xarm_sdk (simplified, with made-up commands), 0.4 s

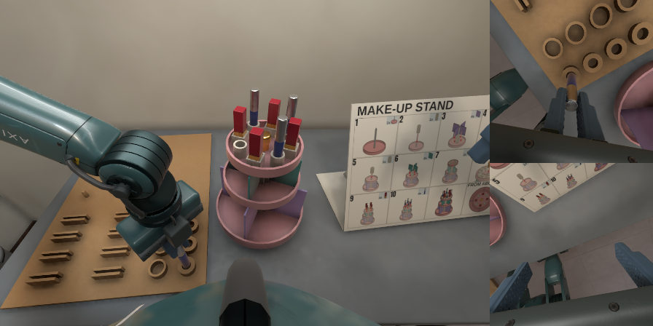R 302 -351 319, -1 -1 -100, -16 -99 1, 110. L 285 122 115, 0 1 -100, 76 -65 0, 15. Base. Camera 111 0 498, 71 0 -70, 0 -100 0
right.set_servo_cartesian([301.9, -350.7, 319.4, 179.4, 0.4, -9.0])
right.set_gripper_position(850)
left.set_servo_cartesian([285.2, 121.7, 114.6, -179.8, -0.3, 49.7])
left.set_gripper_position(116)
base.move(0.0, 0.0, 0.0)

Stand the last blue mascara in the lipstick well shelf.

right.set_servo_cartesian([301.9, -350.9, 319.3, 179.4, 0.4, -9.0])
left.set_servo_cartesian([294.0, 114.7, 189.0, -179.9, -0.3, 49.2])
left.set_gripper_position(0)
base.move(0.1, -0.1, 0.0)
